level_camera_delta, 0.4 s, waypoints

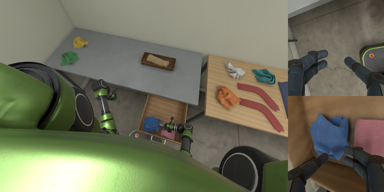R 154 968 140, -48 86 14, 83 50 -25, 27, tips 0 -23 145, 12 22 147, -12 21 147. L -254 831 360, -9 96 26, 80 22 -56, 32, tips 0 25 146, 12 -24 147, -12 -24 147. Base. Head 18 66. Camera 1725, 0 91 41, 100 0 0

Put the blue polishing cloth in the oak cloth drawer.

R467453530491499469500t500500500i500500500m500500500 L500500500500500500501t500501500i500499500m500500500 B500500500
